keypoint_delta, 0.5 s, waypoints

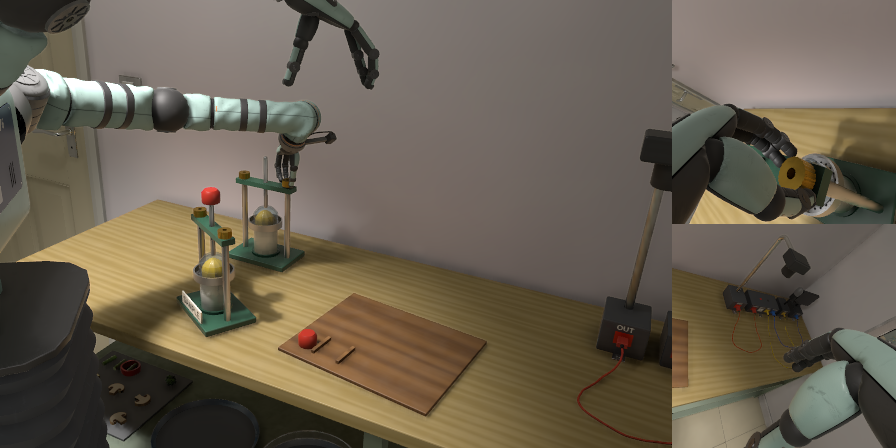R -4 135 788, 0 100 0, 98 0 18, 81, tips 13 -10 103, 18 89 104, 3 90 105. L -99 498 1442, 0 100 0, 48 0 -88, 30, tips 13 -18 105, 20 -61 105, 5 -61 105. Base. Camera 723, 2 39 92, 100 -4 0

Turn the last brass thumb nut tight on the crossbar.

R500500500 L500500499485501519514500485t500493499i500502500m500502500
